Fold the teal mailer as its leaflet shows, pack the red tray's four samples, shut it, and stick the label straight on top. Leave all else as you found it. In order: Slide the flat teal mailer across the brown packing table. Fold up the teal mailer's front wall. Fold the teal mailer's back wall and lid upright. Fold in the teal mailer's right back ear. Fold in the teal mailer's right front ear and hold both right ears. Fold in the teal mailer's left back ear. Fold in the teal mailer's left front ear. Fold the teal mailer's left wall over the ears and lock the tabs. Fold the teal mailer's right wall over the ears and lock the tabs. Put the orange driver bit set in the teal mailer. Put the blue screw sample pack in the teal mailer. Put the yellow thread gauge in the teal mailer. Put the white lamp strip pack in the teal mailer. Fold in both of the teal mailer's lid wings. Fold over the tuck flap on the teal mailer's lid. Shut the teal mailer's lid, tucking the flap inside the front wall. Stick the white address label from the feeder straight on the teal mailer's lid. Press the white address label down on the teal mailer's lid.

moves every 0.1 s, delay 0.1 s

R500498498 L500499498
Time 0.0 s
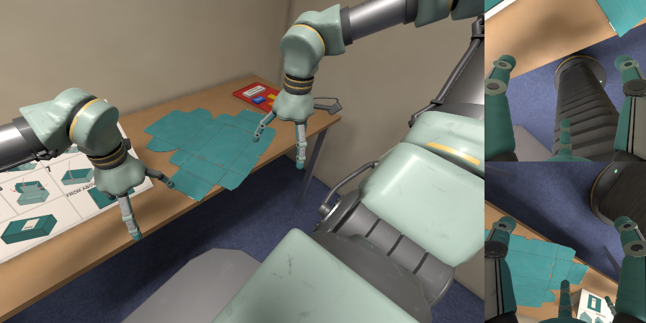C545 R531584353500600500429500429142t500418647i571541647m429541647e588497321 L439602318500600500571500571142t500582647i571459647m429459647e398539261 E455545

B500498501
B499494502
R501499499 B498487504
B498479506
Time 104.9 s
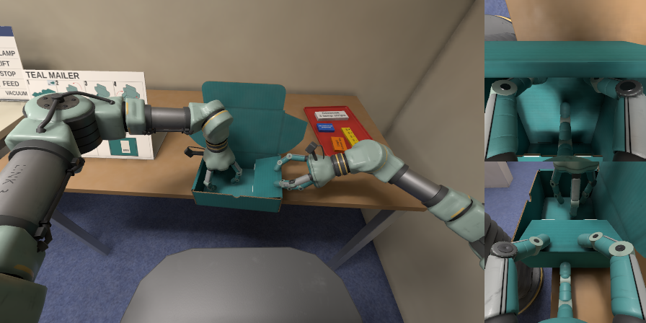C547 R530617341413548510533544583048t500467646i527513645m472516645e624591280 L484630352500600500460500592060t500538647i533481646m467481647e422553323 E499547

R497502500500500500500t500501500i500503501m500500501 Li498495502
Rt500501500i500503501m499500501
Rt500501500i501503500m498501501 Lt500500501
Lt500500501
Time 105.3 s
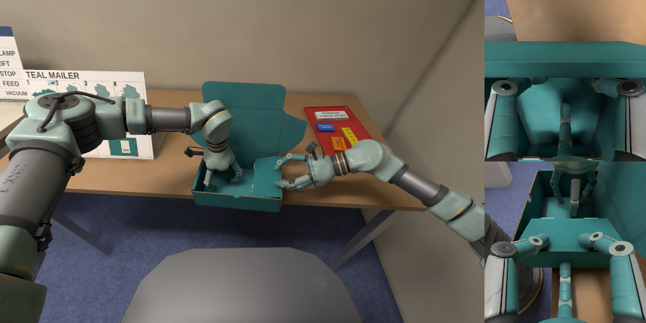C547 R530617341413548510534544583049t500466646i528513646m472516645e624591280 L484630352500600500460500592060t500538646i533481646m467481646e422553323 E499547

Rt500500499i501504500
Rt500499500i501503501m498501501 Lm496500502
R497503500500500499500
R495502500499500493500 Li499495501
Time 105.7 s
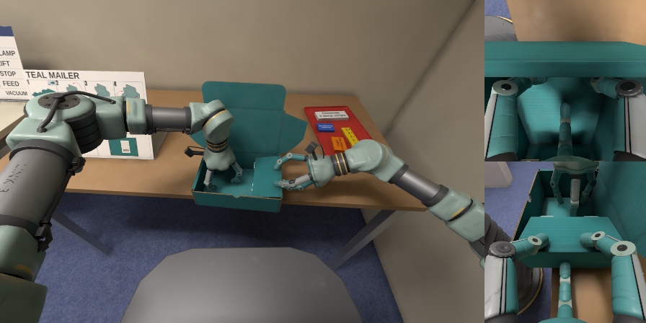C547 R530617342413548510534544583053t500464646i530515646m471517645e624591280 L484630352500600500460500592060t500538647i533481647m467481646e423553323 E499547

R492502500498500486500t500501500
R490501500498500480500
R490502500498500478500t500504500
R490503500498500477500
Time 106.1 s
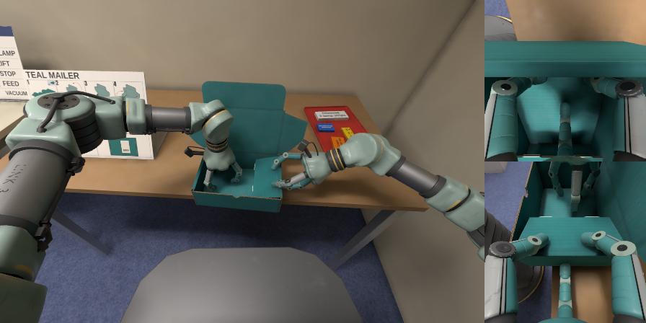C547 R528617342423563508541539583054t500465646i531516646m470518646e622586287 L484630352500600500460500592060t500538647i533481647m467481647e423553323 E499547

R491505501497500477500t500504500i498501500
R491507501497500477500
R492509501497500477500t500502500i499501500
R492511501498500476500
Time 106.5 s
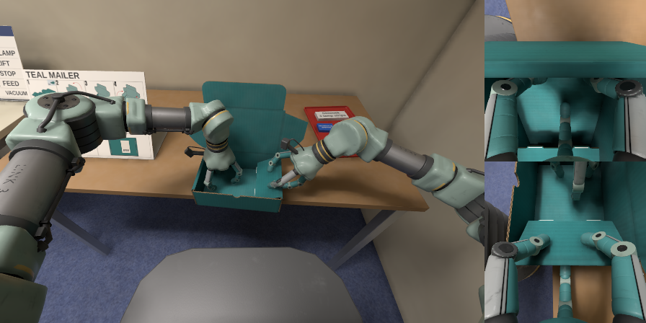C547 R526618342439579506548532582053t500467646i530516646m469518646e618580294 L484630352500600500460500592060t500538647i533481647m467481647e423553323 E499547

R493512501498500476500
R493513500498500476500
R494513500498500477500
R494514500498500477500 Li500495502m496501502
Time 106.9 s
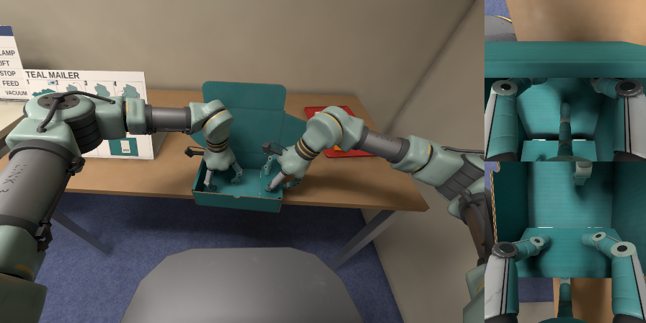C547 R525622342461592503555520581053t500468646i530517646m469518646e610574305 L485630352500600500460500592060t500538647i533481647m467481647e423553323 E499547

R495514500498500477500
R496514500498501477500
R497513501498500478500t500501500i498499500m502499500 Li500495501
R499509501499500483500t500505499i494497498m507496499
